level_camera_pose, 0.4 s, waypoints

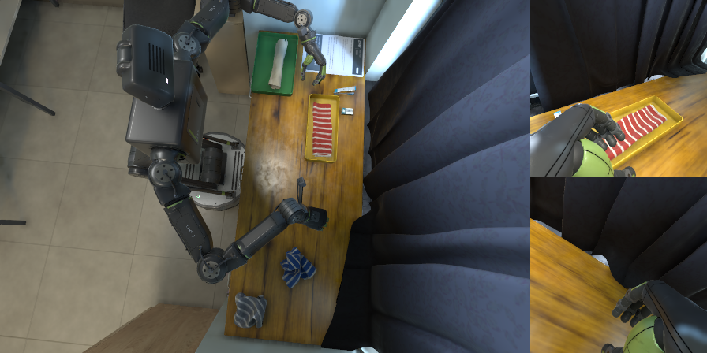R 179 1028 58, -3 100 4, 98 3 -20, 37, tips 15 21 124, 21 72 125, 4 73 125, -13 73 122, -28 75 109. L 181 1004 614, -28 73 -62, -93 -5 37, 36, tips 15 -21 125, 21 -72 125, 4 -72 125, -13 -72 122, -27 -75 110. Base. Camera 1922, 0 98 20, 100 0 0
R545757264497600504598503480037t500500500i500500500m500500500r500500500l500500500 L545751404472573438407495537036t500500500i500500500m500500500r500500500l500500500 B500500500

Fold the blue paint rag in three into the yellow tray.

R534757225499600500595501469037i500501500 L533744410465551421409500541036i500501500
